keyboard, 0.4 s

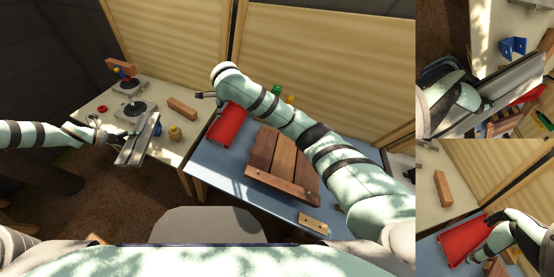R 50 383 422, -1 100 -1, 15 2 99, 74, tips 12 -4 105, 18 83 105, 3 83 105. L -285 466 347, 93 2 37, 1 -100 4, 15, tips 11 -26 104, 16 -53 105, 3 -53 105. Base. Head 0 52. Camera 1456, 0 81 58, 100 0 0

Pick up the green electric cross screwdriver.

R> a1 x1 L> a1 x15
